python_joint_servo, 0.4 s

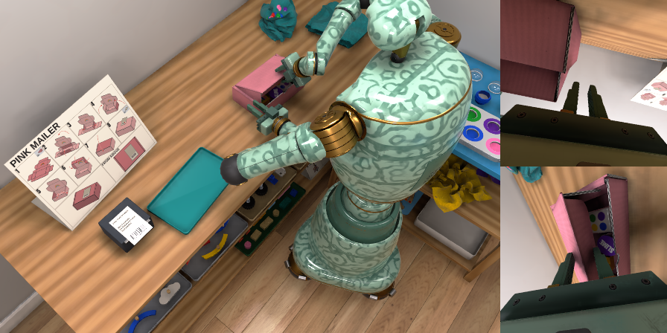R joints 97 14 -114 115 68 -99 54, 490 -25 116, 67 0 -74, -74 0 -67, 36. L joints 56 40 -106 121 -11 -113 142, 463 148 105, 100 -1 -7, 1 100 1, 18. Torso joints 300. Base. Camera -286 890 1341, 39 -38 -84, -69 -72 0
right.servo_j([1.701, 0.242, -1.985, 2.000, 1.183, -1.736, 0.944])
right.gripper.move(0.036)
left.servo_j([0.970, 0.703, -1.846, 2.121, -0.193, -1.965, 2.471])
left.gripper.move(0.018)
torso.move(0.300)
base.move(0.000, 0.000, 0.000)

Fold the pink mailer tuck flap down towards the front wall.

right.servo_j([1.670, 0.228, -2.017, 2.007, 1.109, -1.777, 1.014])
right.gripper.move(0.035)
